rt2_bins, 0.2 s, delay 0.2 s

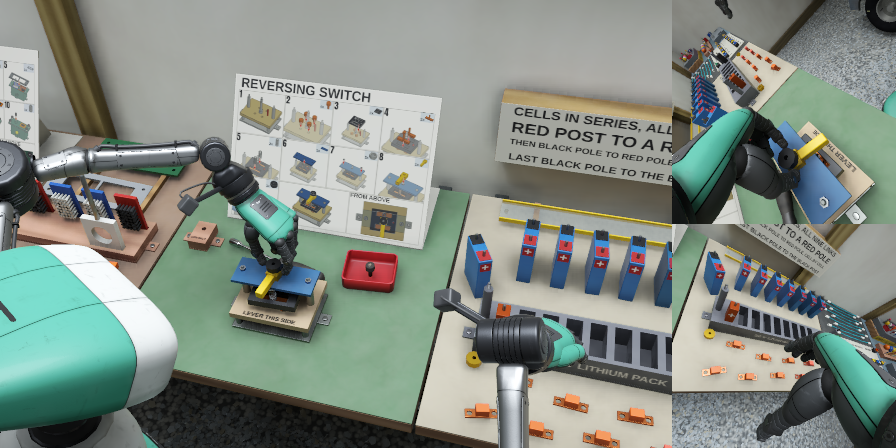R 535 -308 1069, 0 0 -100, 100 0 0, 96, tips 15 -12 123, 21 106 124, 4 106 125, -13 107 122, -28 104 102. L 502 177 980, -1 0 -100, -21 98 0, 20, tips 15 -23 124, 15 -71 126, 6 -44 72, -10 -40 65, -22 -40 58. Base. Camera -41 -550 1926, 50 52 -69, 68 -73 -5

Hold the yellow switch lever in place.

0 128 128 128 128 128 128 0 128 128 128 128 128 128 128 128 128 128 128 128 128 128 128 128 128 128 127 129 188 204 128 128 128 128 128 128 128 128 129 128 128 128 128 128 128 128 128 128
